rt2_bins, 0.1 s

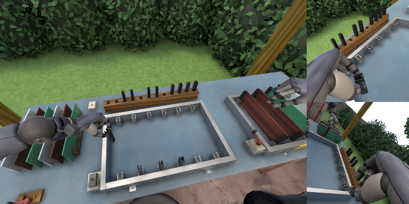R 386 -501 274, 18 47 -87, 32 80 50, 10, tips 15 29 125, 15 64 126, 6 44 74, -10 40 66, -21 39 60. L 401 134 179, -13 -40 -91, -91 40 -4, 3, tips 15 -35 124, 16 -60 125, 6 -45 62, -10 -43 56, -22 -42 51. Base. Camera 127 -11 659, 64 -9 -76, -13 -99 0

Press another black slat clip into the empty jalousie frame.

0 128 128 128 128 128 128 228 128 128 128 128 128 128 128 128 128 128 128 128 128 128 128 116 126 127 127 128 103 254 128 128 128 128 128 128 128 128 128 128 128 128 128 128 128 128 128 128
